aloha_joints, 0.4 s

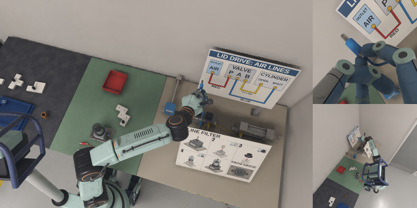R joints 55 0 81 62 47 99, 488 -361 458, 88 -22 -42, -46 -24 -85, 16, tips 0 29 103, 9 -2 142, -10 0 143. Torso joints 154. Base. Camera 1 -309 1408, 37 11 -92, 28 -96 0
[0.955, 0.006, 1.411, 1.085, 0.823, 1.724, 0.11, 0.000, 0.029, 0.103, 0.009, -0.002, 0.142, -0.010, 0.000, 0.143, 0.154, 0.000, 0.000, 0.000]

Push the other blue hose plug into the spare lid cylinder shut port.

[0.956, 0.008, 1.410, 1.086, 0.824, 1.723, 0.09, 0.000, 0.029, 0.103, -0.008, -0.003, 0.132, 0.007, -0.003, 0.133, 0.154, 0.000, -0.006, 0.000]
